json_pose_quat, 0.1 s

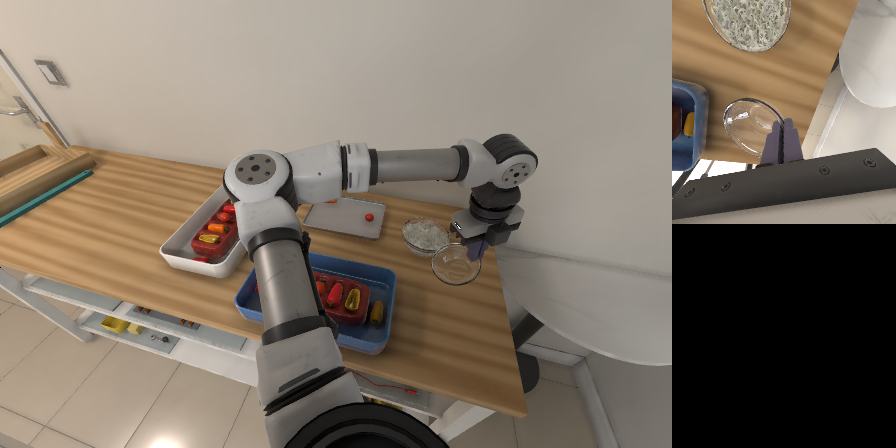R 683 -159 133, 7 -15 -99, 49 -86 16, 3. Base. Head 16 43. Camera 250 22 561, 70 20 -68, 27 -96 0
{"arm": {"position": [0.683, -0.159, 0.133], "rotation": [0.081, 0.964, 0.254, 0.015], "gripper": 0.003}, "base": [0.000, 0.000, 0.000], "head": [0.273, 0.749]}

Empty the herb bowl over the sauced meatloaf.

{"arm": {"position": [0.693, -0.189, 0.125], "rotation": [-0.001, 0.967, 0.255, -0.002], "gripper": 0.000}, "head": [0.272, 0.749]}
